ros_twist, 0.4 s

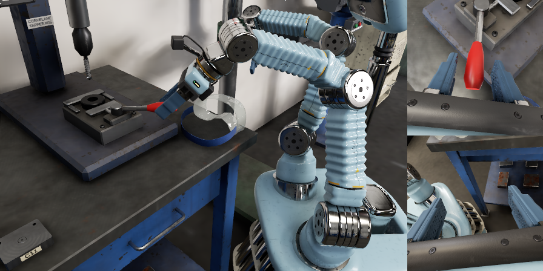R 283 -299 58, 32 78 -54, 90 -43 -9, 94. L 506 96 120, 71 -2 -70, -10 -99 -8, 52. Camera 455 799 498, -5 -84 -55, -100 4 2

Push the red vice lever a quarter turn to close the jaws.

right_twist: {linear: {x: 0.001, y: -0.001, z: -0.001}, angular: {x: 0.00, y: 0.00, z: 0.00}}
right_gripper: {position: 0.094}
left_twist: {linear: {x: -0.015, y: -0.012, z: 0.021}, angular: {x: 0.03, y: 0.00, z: -0.09}}
left_gripper: {position: 0.075}
